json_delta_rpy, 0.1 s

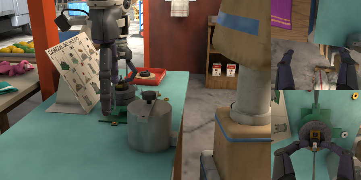R 425 -263 131, 0 0 -100, -98 19 0, 29, tips 0 -26 130, 0 20 130. L 392 339 328, 0 0 -100, 0 -100 0, 126, tips 0 75 146, 0 -74 147. Base. Camera 327 846 522, 4 -93 -36, -100 -3 -3

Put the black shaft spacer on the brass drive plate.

{"right": {"position": {"x": -0.6, "y": -0.1, "z": 13.1}, "rotation": {"roll": -0.1, "pitch": 0.0, "yaw": 0.5}, "grip": 0.35, "thumb": {"thumb_x": 0.0, "thumb_y": 2.1, "thumb_z": 0.0}}}
